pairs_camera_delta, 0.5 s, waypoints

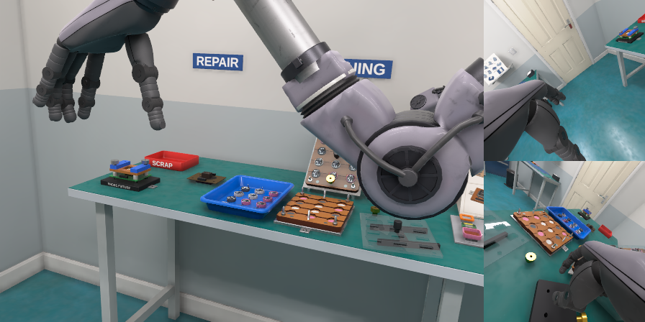R 426 64 1200, -6 98 18, -99 -8 11, 21, tips 15 22 124, 23 71 126, 5 44 74, -11 40 66, -27 37 59. L -148 -54 477, -4 97 25, 91 13 -38, 96, tips 15 12 123, 26 -105 124, 5 -106 125, -16 -106 122, -40 -102 103. Base. Camera 421, 4 -97 -25

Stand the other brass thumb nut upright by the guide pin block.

R: position x=+30 y=-2 z=+70 rotation rx=+12.4 ry=-7.6 rz=-1.8 grip=-1 thumb thumb_x=+0 thumb_y=+0 thumb_z=+0 index index_x=+0 index_y=+0 index_z=+0 middle middle_x=+0 middle_y=+0 middle_z=-1 ring ring_x=+0 ring_y=+0 ring_z=-1 little little_x=+0 little_y=+0 little_z=+0 | L: position x=+0 y=+0 z=+0 | base forward=+0 left=+0 turn_left=+0.0
